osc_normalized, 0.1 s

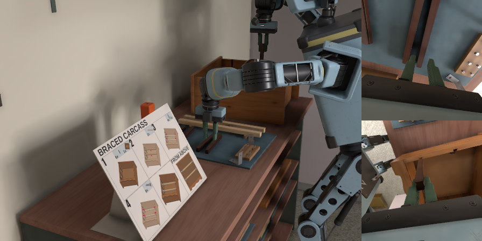R 337 -91 342, -1 -1 -100, 100 -8 -1, 13. L 468 310 70, 1 0 -100, -100 7 -1, 27. Base. Camera 44 1826 750, 32 -88 -36, -94 -33 -2

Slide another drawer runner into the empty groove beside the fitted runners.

[0.002, 0.003, -0.002, -0.002, -0.007, 0.001, 1.00, 0.000, -0.001, -0.065, 0.000, 0.000, 0.000, 0.50, 0.000, 0.000, 0.000]
